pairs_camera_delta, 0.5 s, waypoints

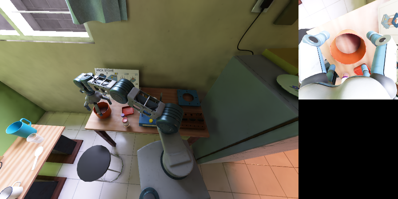R -389 52 809, 1 61 79, 93 -29 22, 140, tips 0 -80 157, 79 0 158, 0 79 157, -79 0 158. Base. Head -11 52. Camera 771, 0 -61 -79

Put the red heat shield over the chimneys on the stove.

position x=+0 y=+8 z=+10 rotation rx=+0.2 ry=-0.2 rz=+0.1 grip=-10 thumb thumb_x=+0 thumb_y=+5 thumb_z=+0 index index_x=-4 index_y=+0 index_z=+0 middle middle_x=+0 middle_y=-5 middle_z=+0 ring ring_x=+4 ring_y=+0 ring_z=+0 | base forward=+0 left=+0 turn_left=+0.0 | head pan=+0.2 tilt=+0.0
